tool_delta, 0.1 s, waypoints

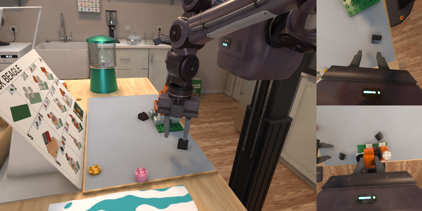R 54 252 732, -21 98 -6, -27 0 96, 30. L 70 336 549, 0 100 0, 98 0 -20, 44. Base. Camera 410, 2 41 91, 100 -5 0

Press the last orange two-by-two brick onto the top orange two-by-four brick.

R500500498500499500514 L500500500500499499500
